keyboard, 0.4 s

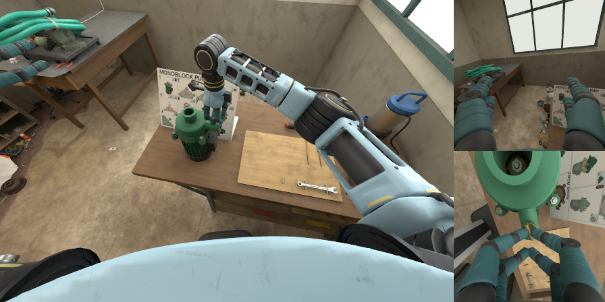R -35 408 402, 1 100 0, 37 0 93, 2, tips 18 -9 128, 19 9 128, -19 4 130, -19 -7 130. L -456 147 320, -12 7 99, 98 14 11, 112, tips 19 66 131, 19 -66 131, -19 -66 131, -19 66 131. Base. Camera 674, 0 84 53, 100 0 0

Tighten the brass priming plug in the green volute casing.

R> a2 s3 e12 x2
